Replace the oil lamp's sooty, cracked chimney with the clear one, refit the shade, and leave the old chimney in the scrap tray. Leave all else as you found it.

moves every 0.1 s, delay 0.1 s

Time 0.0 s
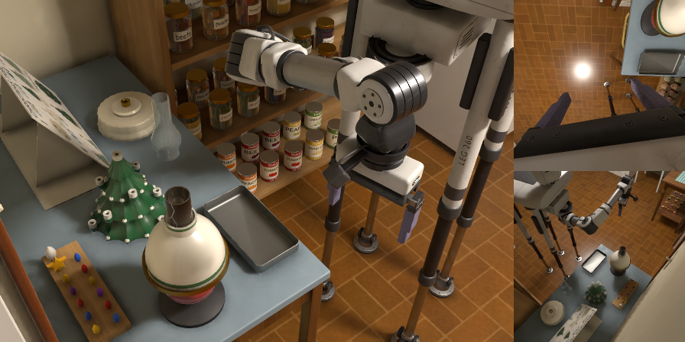C544 R541666396500600500422500563110e499642467

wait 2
R500501500e499498500
Re497496501
Re496494501
Re496493501
Re495492501
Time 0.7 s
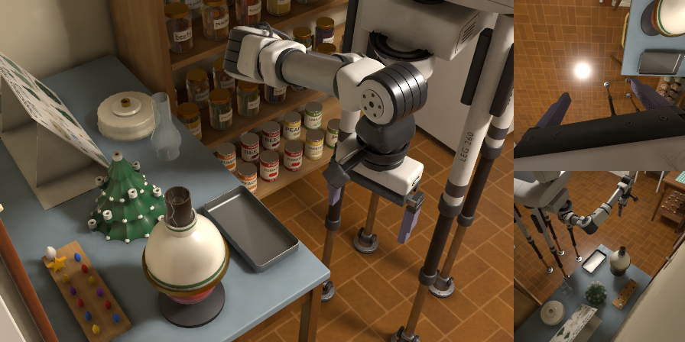C544 R541666396500600500422500563110e499640467

Re495490501
Re494489502
R500501500e494488502
Re494488501
Re495489501
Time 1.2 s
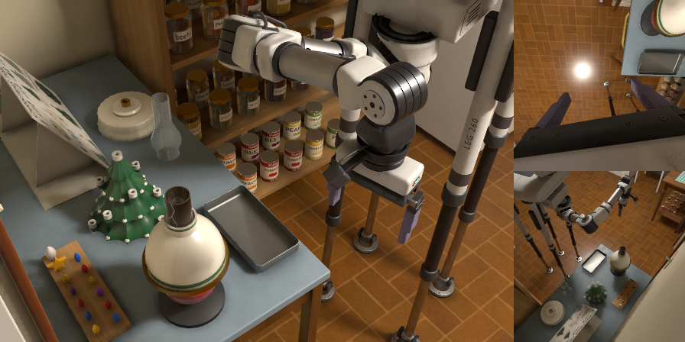C544 R541666396500600500422500563110e496635467

R500500500e496489501
Re496490501
Re496490501
Re497492501
Re498494500
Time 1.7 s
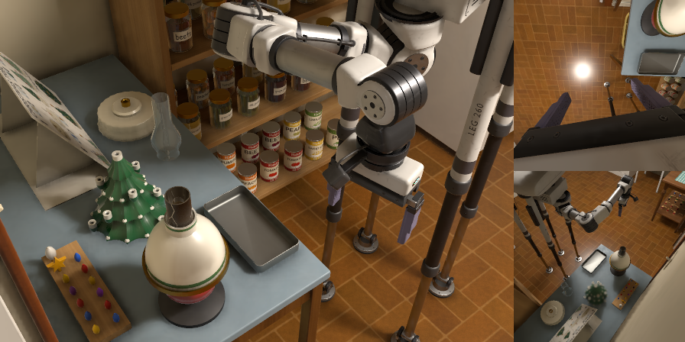C544 R541666396500600500422500563110e494629468

R500499500
hold
hold
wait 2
R491499503500501500500
R481498506500502500500
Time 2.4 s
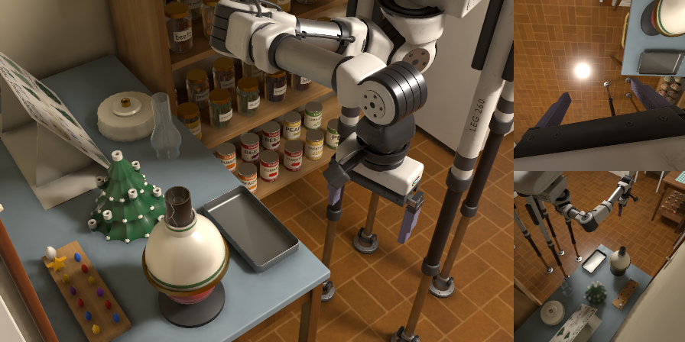C544 R541666396500600500422500563110e493628469

R469498510500506500500
R462497513500511500500
R459497514500516500500
R460497514500518500500
R463498512500519500500
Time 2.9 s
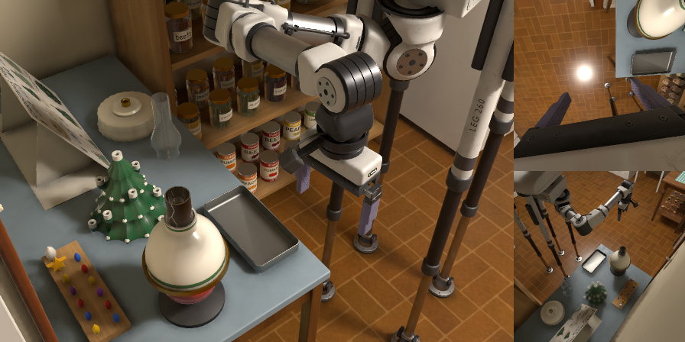C544 R524664401500600500434500575110e489629482

R465498512500520500500
R465499511500520500500
R465499512501520500500
R463499512501520500500
R460499513500519500500
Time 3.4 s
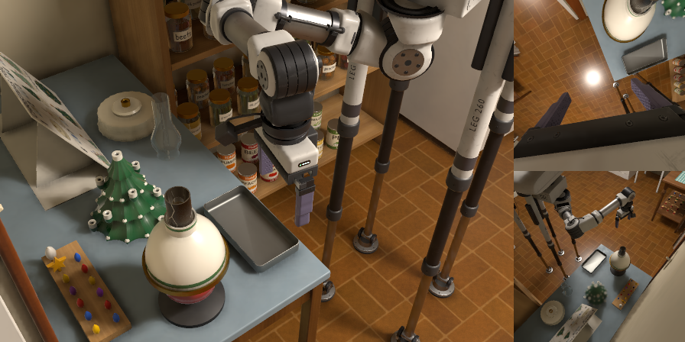C544 R508664407500600500460500592110e487629490

R454499515500517501500
R449500517500513501500
R447502518500508500500
R448505518500503500500
R454507515
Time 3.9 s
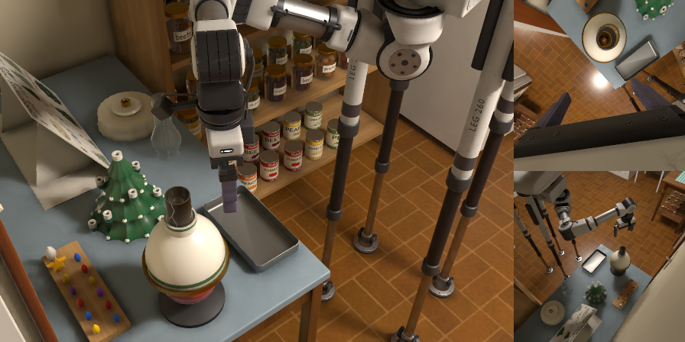C544 R483664415501600500486500599110e486631502

R463509512
R476510508e500500507
R487510505e501496506
R495506502e501496503
Re501498502
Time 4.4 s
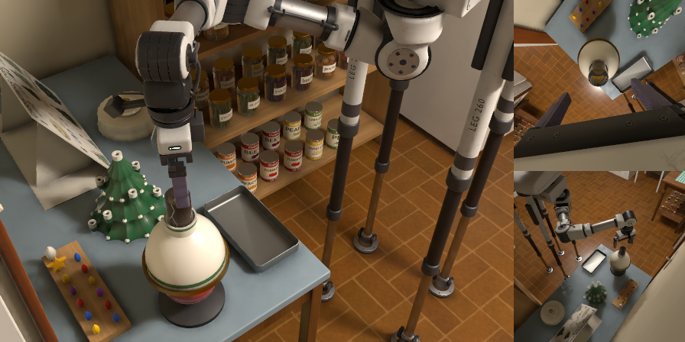C544 R469668420500600500486500599110e486632505

hold
R500500500
hold
R498504499
R496511499
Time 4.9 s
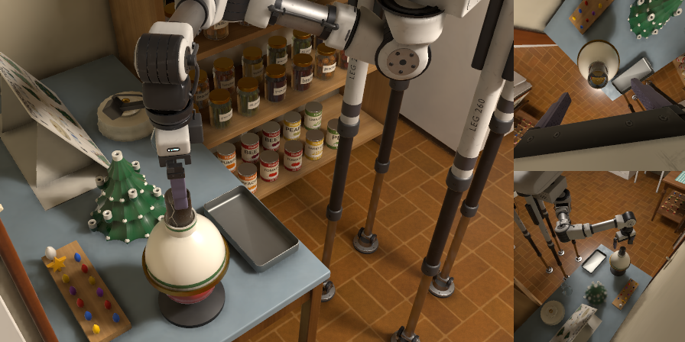C544 R468669420500600500486500599110e486631505

R494519498500500500490
R495526499
R497531499500500500480
R499533500
R500532500500500500483
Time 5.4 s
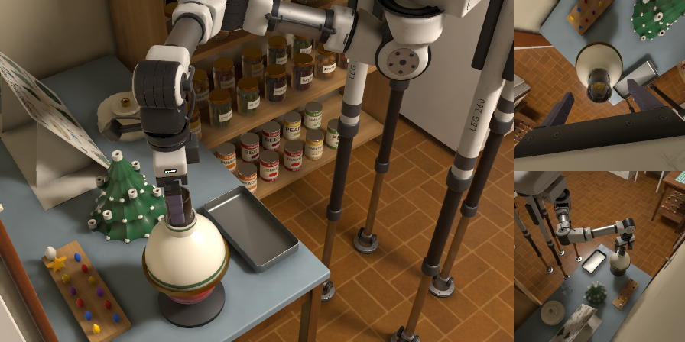C544 R466682419500600500486500599090e484638506

R501531500
R501526500500500500496
R500518500
R499510500
hold
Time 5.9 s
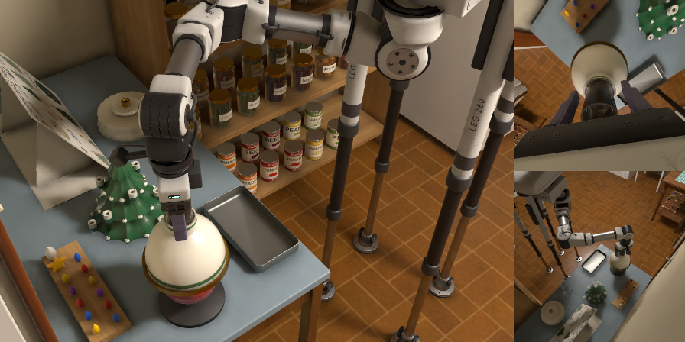C544 R466693419500600500486500599077e484643507

hold
R501500500
R501500500500500500474
hold
hold
hold
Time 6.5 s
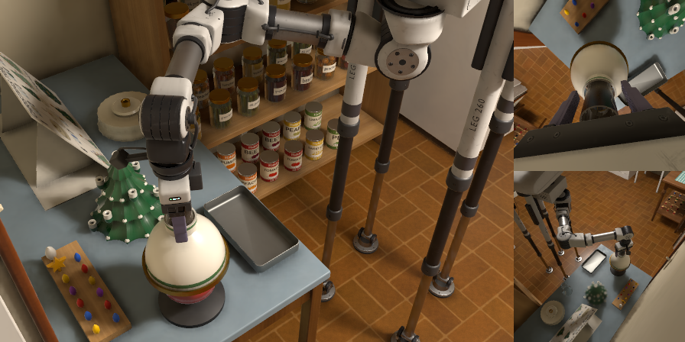C544 R467694419500600500486500599077e483644507

hold
hold
hold
hold
R500500500500500500493
R500500500500500500504
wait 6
R500490500
R499479500
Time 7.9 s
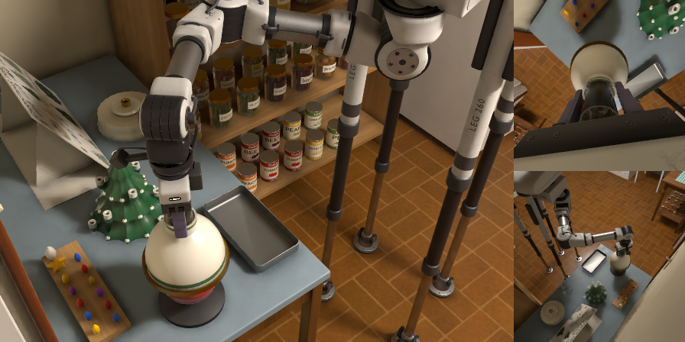C544 R467693419500600500486500599057e484643507

R499467500
R500461500
R500456500
R500452500
R500447500
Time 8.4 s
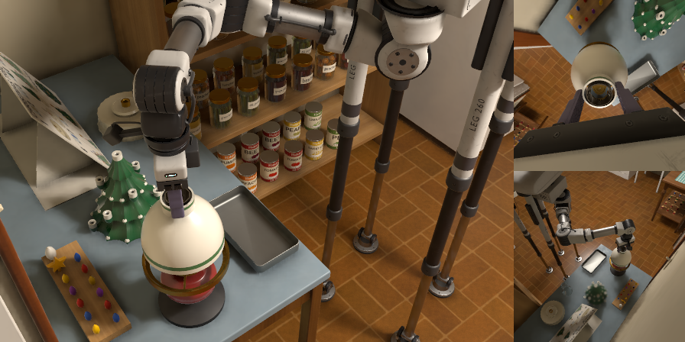C544 R466678419501600500486500599057e485636505

R500442501
R499441508
R498444519
R498456534
R497470547
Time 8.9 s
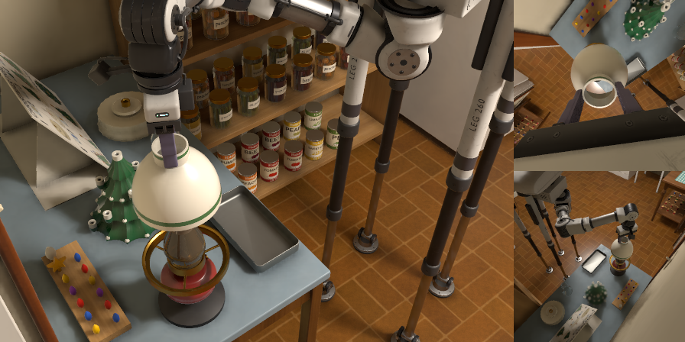C544 R466651423501600500486500599057e489623503

R497487556
R497499559
R497510560500500500500e513505556
R497516559e519502557
R497520558e520507554
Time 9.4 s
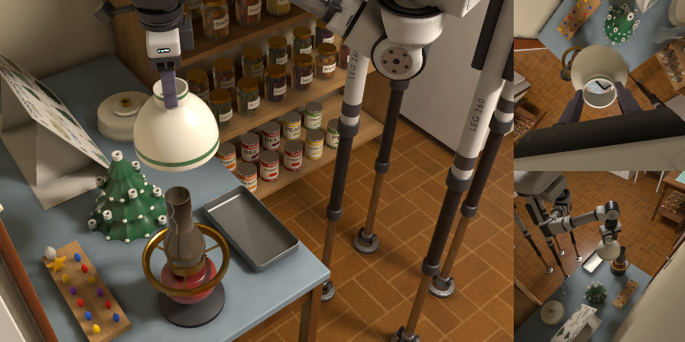C544 R465645449500600500486500599057e494622526

R497522557e520513549
R497524555e526507547
R497527554e528507544
R498530551e525514540
R498534549e526514537
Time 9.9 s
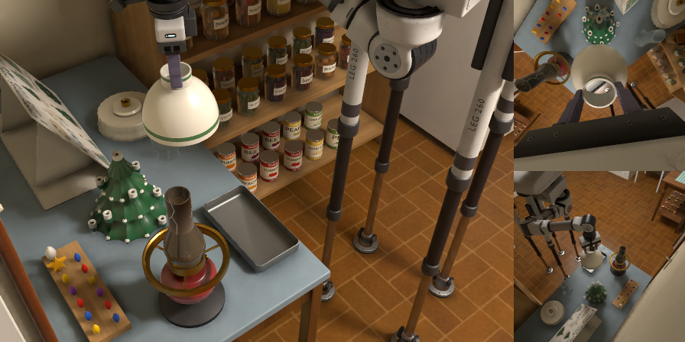C544 R464657477500600500486500599057e506626552

R497538545e528509533
R498542542e525514529
R499547535e519523525
R499552528e514527520
R499555519
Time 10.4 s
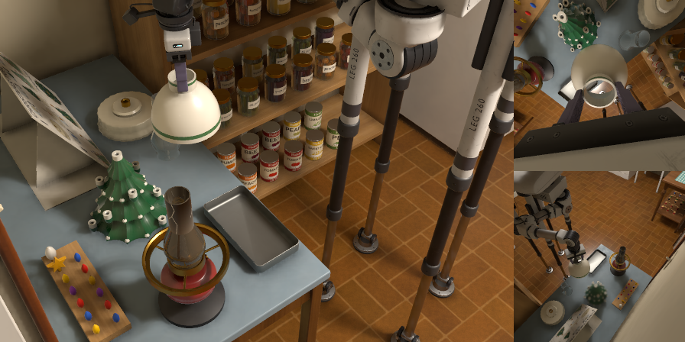C544 R463680501500600500486500599057e519637570

R500557512
R501558505
R501558502
R501556500
R501551500
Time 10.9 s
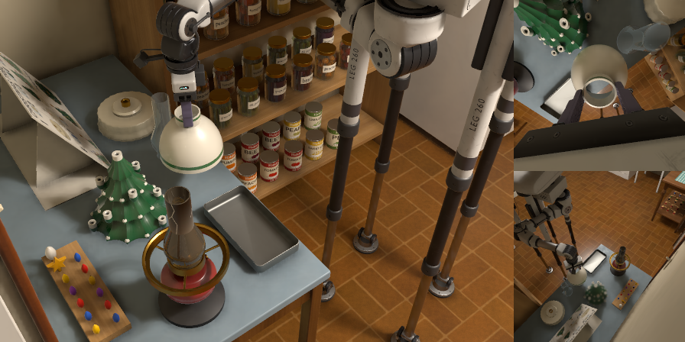C544 R462710505500600500486500599057e520652573

R501541500
R500530500
R500519500
R500512500
R500505500
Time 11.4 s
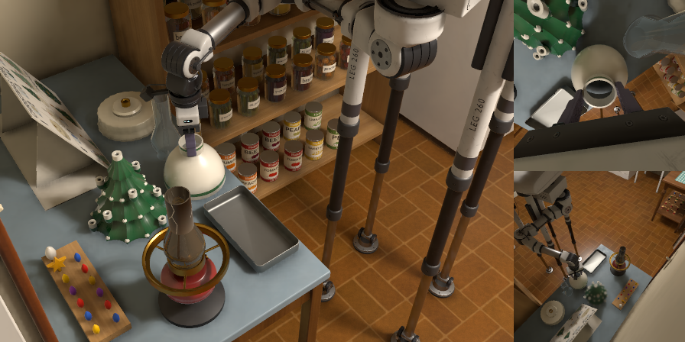C544 R462727505500600500486500599057e520659573

hold
hold
R500499500
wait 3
R500500500500500500516
hold
hold
